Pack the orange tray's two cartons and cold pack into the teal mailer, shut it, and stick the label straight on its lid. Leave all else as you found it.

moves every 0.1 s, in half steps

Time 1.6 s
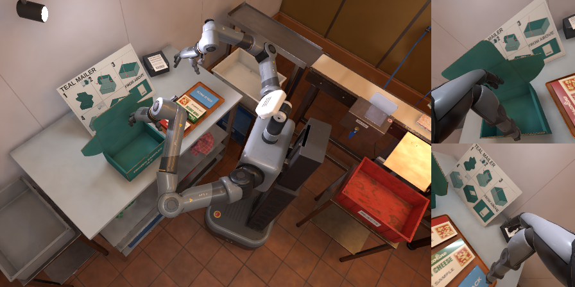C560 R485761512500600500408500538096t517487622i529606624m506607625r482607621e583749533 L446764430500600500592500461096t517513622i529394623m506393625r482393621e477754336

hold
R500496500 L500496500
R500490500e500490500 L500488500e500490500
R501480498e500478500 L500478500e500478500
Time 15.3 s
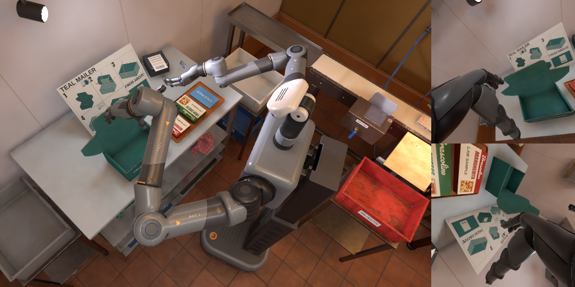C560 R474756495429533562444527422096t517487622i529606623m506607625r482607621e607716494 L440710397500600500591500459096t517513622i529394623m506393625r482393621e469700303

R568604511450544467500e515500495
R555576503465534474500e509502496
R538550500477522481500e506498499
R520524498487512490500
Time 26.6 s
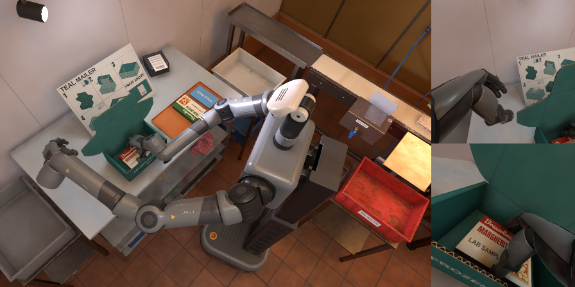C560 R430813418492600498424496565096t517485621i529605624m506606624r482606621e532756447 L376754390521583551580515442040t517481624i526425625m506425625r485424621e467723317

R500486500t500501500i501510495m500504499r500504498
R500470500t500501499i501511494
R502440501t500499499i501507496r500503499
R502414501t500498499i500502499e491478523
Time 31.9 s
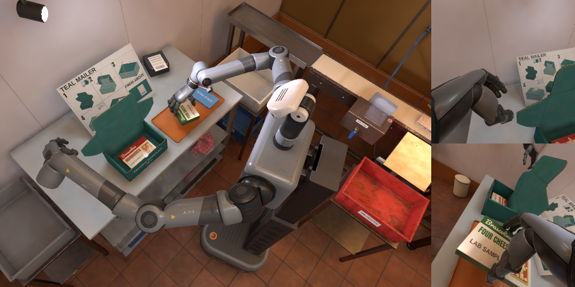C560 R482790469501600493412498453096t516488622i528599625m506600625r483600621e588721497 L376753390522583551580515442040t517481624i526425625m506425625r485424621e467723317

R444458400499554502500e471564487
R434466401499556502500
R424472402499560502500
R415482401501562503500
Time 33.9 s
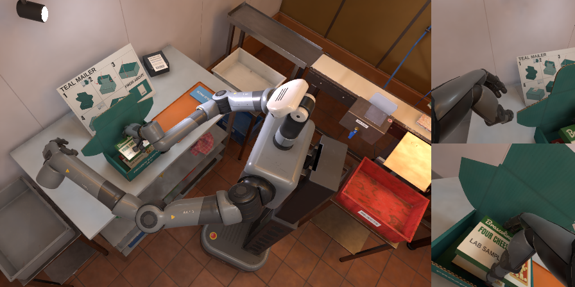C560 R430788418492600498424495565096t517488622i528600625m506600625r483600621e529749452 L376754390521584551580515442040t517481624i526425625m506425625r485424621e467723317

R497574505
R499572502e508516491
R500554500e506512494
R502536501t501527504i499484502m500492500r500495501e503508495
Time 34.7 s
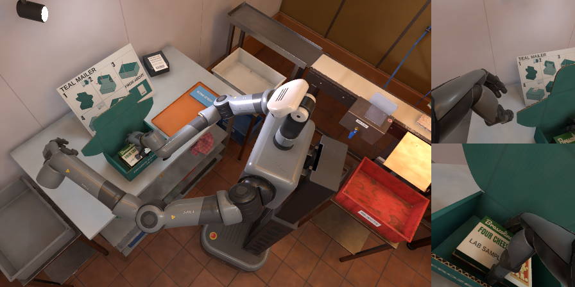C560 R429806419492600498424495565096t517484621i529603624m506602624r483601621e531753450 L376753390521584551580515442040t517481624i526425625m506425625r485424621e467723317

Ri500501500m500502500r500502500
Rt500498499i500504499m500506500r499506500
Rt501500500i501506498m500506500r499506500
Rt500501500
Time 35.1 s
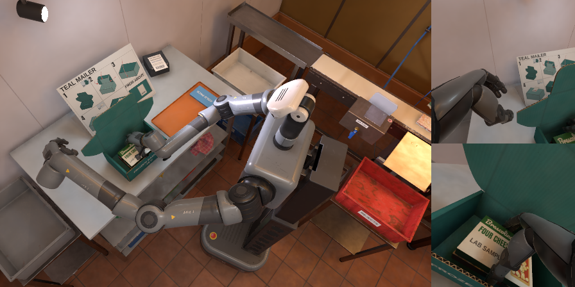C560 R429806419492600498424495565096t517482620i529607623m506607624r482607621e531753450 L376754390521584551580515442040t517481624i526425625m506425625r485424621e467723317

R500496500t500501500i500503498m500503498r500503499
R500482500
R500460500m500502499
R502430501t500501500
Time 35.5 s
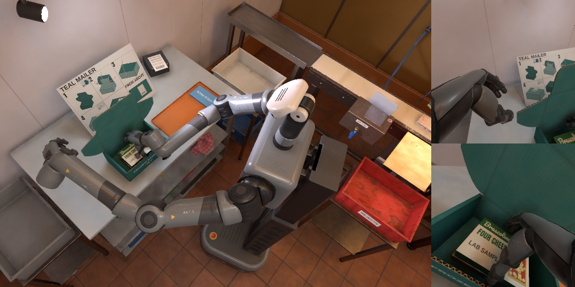C560 R429802419492600498424495565096t517483620i529609621m506610623r482610620e531753450 L376754390522583551580515442040t517481624i526425625m506425625r485424621e467723317

R508410502500498500500t500491496i500498502m500498502r500496501
R533418515500490500500t500497498i500497502m500496502e516486550
R561438535500478500500t500504502i500496502e546494578
R589466557501468498500t500500499m500498500e583504598
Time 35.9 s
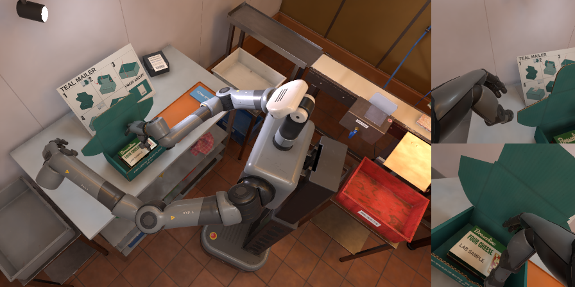C560 R436785422492600497419495558096t517480619i529607623m506607625r482606621e535750461 L376754389522583551580515442040t517481624i526425625m506425625r485424621e467723317

R605486574501460498500t500514503i499490503m500494500e609502605
R608498585501456498500t500505502i500499500m500499500e628490605
R600504590501456498500t500512504i500497501m500498501e636472593
R596512596502454497500t500518505i500494502m500496501e638452580
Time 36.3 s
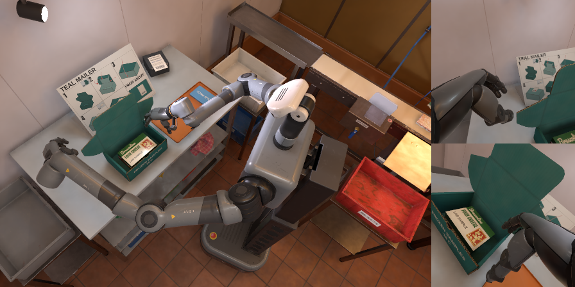C560 R458784440493600496405494530096t517489622i529602624m506604625r482606621e561748483 L376753390522584551580515442040t517481624i526425625m506425625r485424621e467723317

R589518599500452496500t500498500i500503499m500502500e634430568
R584524603499450497500
R581526606499450497500
R578528606501452498500
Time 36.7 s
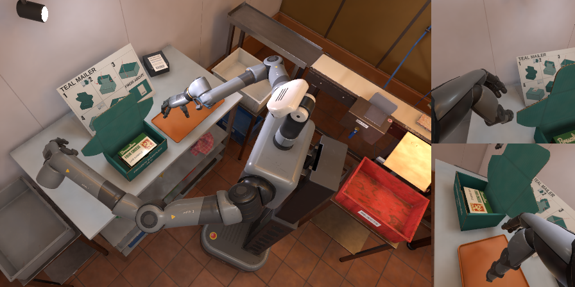C560 R477788462497600495400496494096t517489622i529601625m506606625r482606621e588730495 L376753390522583551580515442040t517481624i526425625m506425625r485424621e467723317

R572528605501454498500
R566528599501456498500
R561526596501458498500
R561526599501458498500e518498497
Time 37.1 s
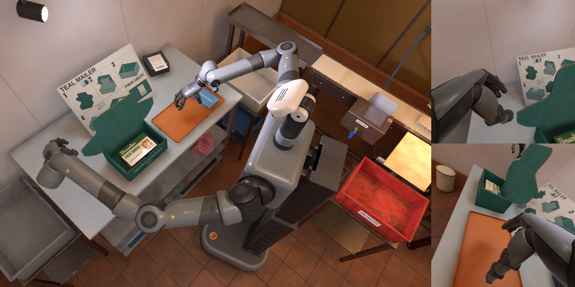C560 R492794483499600495408497460096t517488622i529601625m506606625r482606621e596714497 L376754390521583551580515442040t517481624i526425625m506425625r485424621e467723317

R567530605501454498500e512528496
R576534610499448497500e498540496
R575534612499448497500e483540497
R560528589499458497500e475534499
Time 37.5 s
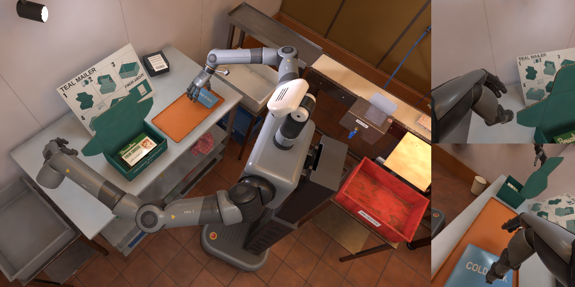C560 R507801506501600495429497430096t517488622i529601625m506606625r482606621e596721496 L376753390521584551580515442040t517481624i526425625m506425625r485424621e467723317

R531516545499478497500e481518500
R509506512501494498500
hold
hold
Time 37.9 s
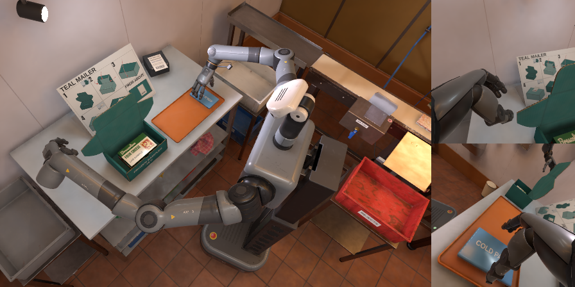C560 R511803512502600495436498423096t517488622i529601625m506606625r482606621e594723496 L376754390522584551580515442040t517481624i526425625m506425625r485424621e467723317

hold
hold
hold
hold
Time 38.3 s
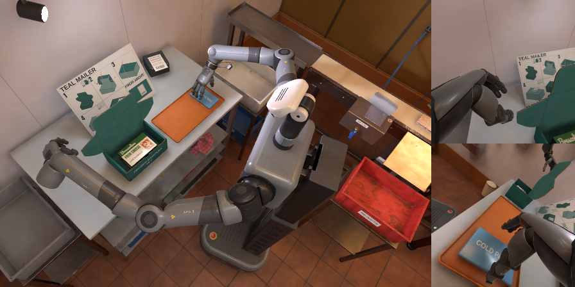C560 R511803512502600495436498423096t517488622i529601625m506606625r482606621e594723496 L376754390521584551580515442040t517481624i526425625m506425625r485424621e467723317

R500500500
hold
hold
R500508500
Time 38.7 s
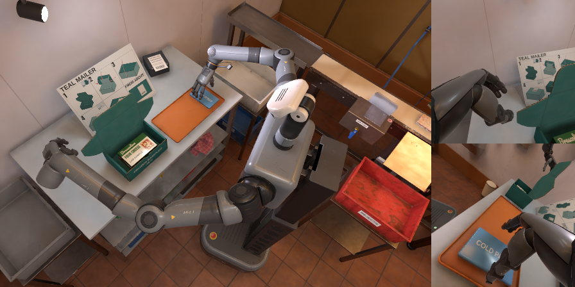C560 R511803512502600495436498423096t517488622i529601625m506606625r482606621e594723496 L376753390521584551580515442040t517481624i526425625m506425625r485424621e467723317

R501516498
R499530497
R499542497
R499548497497498501500
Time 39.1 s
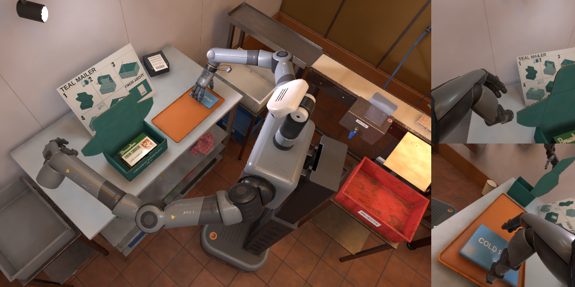C560 R511809511503600495436498423096t517488622i529601625m506606625r482606621e593727495 L376753390521584551580515442040t517481624i526425625m506425625r485424621e467723317

R500544500t500502501i500499500m500498500r500496500
R500528500500500500500t500507502i499494500m500492500r501491500
R500512500t500511502i499490500m500489500r501487500
Rt500505501i499493499m500489500r501487500
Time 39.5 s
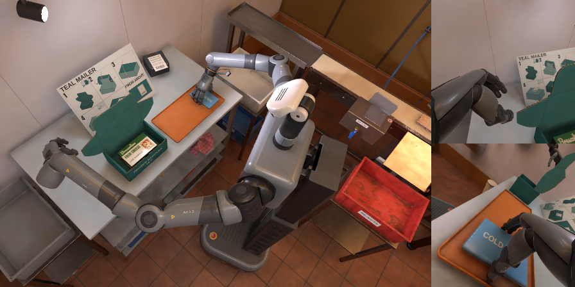C560 R511815511502600494437497423091t517490623i528596626m506599625r483597621e591731494 L376754390521584551580515442040t517481624i526425625m506425625r485424621e467723317

Rt500500501i501506499m500489499r501494500
Rt500516504i500497501m500499500r500498501
R500502500t501533505i499487502m500497500r500498501
Rt501545502i498477501m500494500r500495501
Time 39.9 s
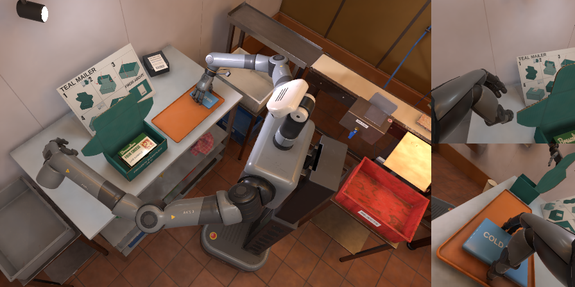C560 R511816511503600494437497423087t517493624i528596625m506596625r483596621e590731494 L376754390521584551580515442040t517481624i526425625m506425625r485424621e467723317

Rm500490500
Rt501541501i498477500m500487500
hold
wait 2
R500490500
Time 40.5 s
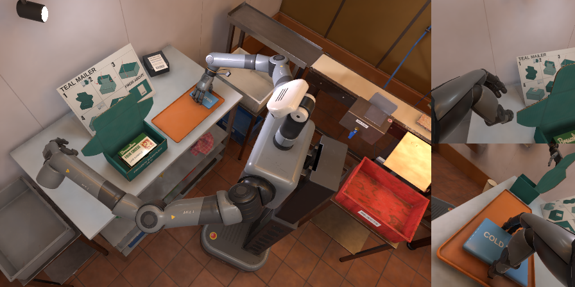C560 R511816511502600494437497423085t517494624i528595625m506596625r483596621e591731494 L376753390521584551580515442040t517481624i526425625m506425625r485424621e467723317

R500476500
R498454496500502500500
R494436487500506500500
R480426457500520500500e534442507
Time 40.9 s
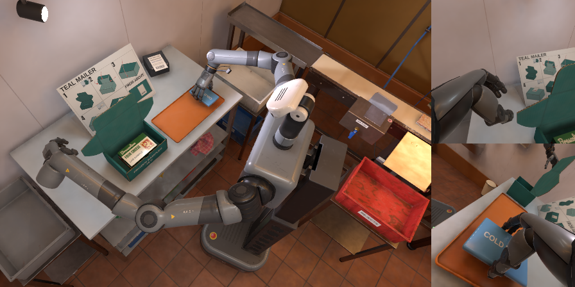C560 R510807510502600494435497424085t516494624i528595625m506596625r483596621e594726495 L376754390522584551580515442040t517481624i526425625m506425625r485424621e467723317

R464426424500534500500e536428506
R456426403499542502500
R451432400499544502500
R446440401499544502500
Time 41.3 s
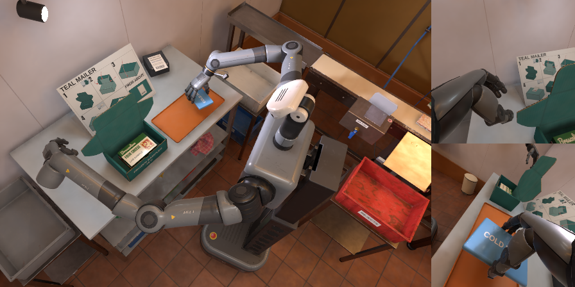C560 R501792492501600495416498446085t516494624i528595625m506596625r483596621e601711496 L376753390522583551580515442040t517481624i526425625m506425625r485424621e467724317

R443452402497542501500
R438464403497542501500
R430472403499542502500t503540501
R426480403499542502500
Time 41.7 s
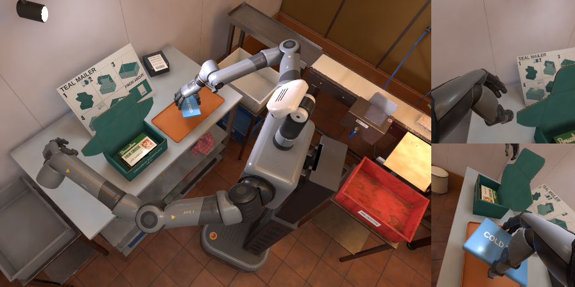C560 R488784471500600494403499476085t516494624i528595625m506596625r483596621e596714497 L376753390521584551580515442040t517481624i526425625m506425625r485424621e467724317

R418486400499544502500
R412488399501548503500
R409490400501548503500
R407492399501548503500
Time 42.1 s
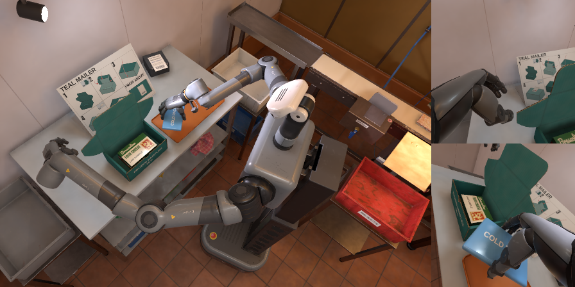C560 R469781449497600494401498511085t517494624i528595625m506596625r483596621e575737492 L376754390521584551580515442040t517481624i526425625m506425625r485424621e467724317

R405496402502546501500
R400498406502546501500
R397502411500546500500e361524398
R393506418500548500500e369504389
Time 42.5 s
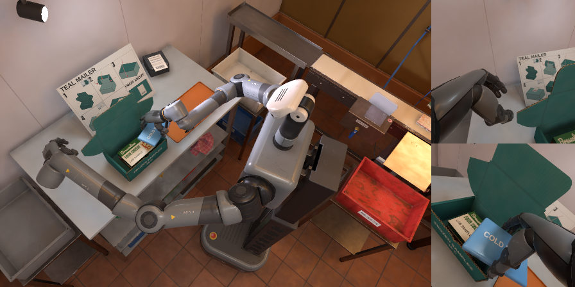C560 R448781429496600495410498544085t517494624i528595625m506596625r483596621e545747474 L376754390521584551580515442040t517481624i526425625m506425625r485424621e467723317

R392508424502546501500e381488377
R420506444502534501500e415486401
R466502472
R495500497502504501500
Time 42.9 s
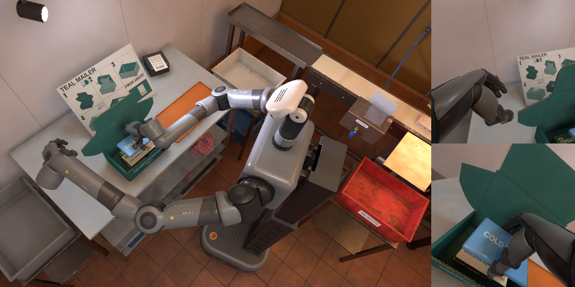C560 R431783417495600497424498565085t517494624i528595625m506596625r483596621e527745455 L376754389522583551580515442040t517481624i526425625m506425625r485424621e467724317

hold
hold
R500504500
R496510500
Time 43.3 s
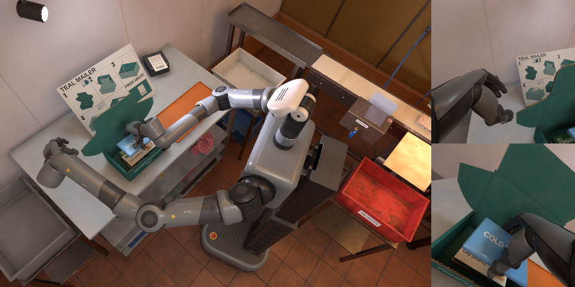C560 R431783418494600497424497565085t517494624i528595625m506596625r483596621e527745455 L376753390521584551580515442040t517481624i526425625m506425625r485424621e467723317

R493526503
R492542505
R494554506t503539501r500494500
R497560505
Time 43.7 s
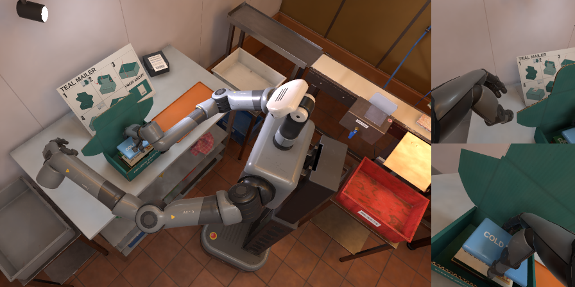C560 R430791419495600497424498565085t517494624i528595625m506596625r483596621e528748453 L376754390521584551580515442040t517481624i526425625m506425625r485424621e467723317

R499554502
R500538500t502537502m500489500r500494501
R500522500t501517503i499490501m500495500r500497500
R500512500t499500500i500501500m500500501r500501500
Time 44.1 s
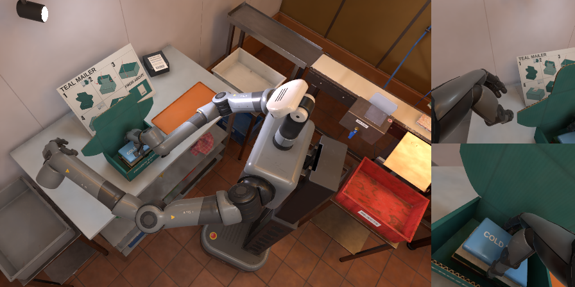C560 R429801419495600498424497565086t517493624i528595625m506596625r483596621e529750451 L376754390522584551580515442040t517481624i526425625m506425625r485424621e467723317

R501504498t500499500m500501500
Ri500502500m500502500r500502500
Rt500499500i500502501m500502500r500502500
Rt500499500i500503501m500503500r500503500
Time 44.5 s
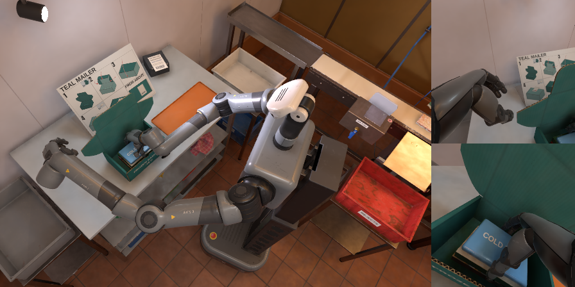C560 R429801419494600497424497565091t517491623i528599625m506598625r483598621e529751451 L376754390521584551580515442040t517481624i526425625m506425625r485424621e467723317

Rt500498500
Rt500499500i500501500m500503500r500503500
Ri500503499m500504499r500504500
R502490501t500499500i501505499m500505500r500505500e496490507
